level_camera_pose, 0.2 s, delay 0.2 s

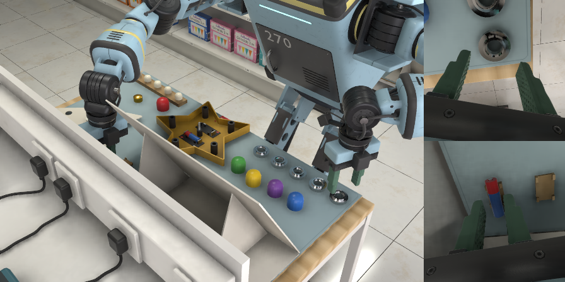R -272 761 866, -8 99 -10, 70 12 70, 23. L 295 745 771, 0 100 -1, 92 0 38, 54. Base. Camera 809, -1 62 78, 100 1 0
R432690467492599490570512570023 L574686443500600499592500538054 B500500500

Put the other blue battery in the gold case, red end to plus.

R432695466492599490570512570023
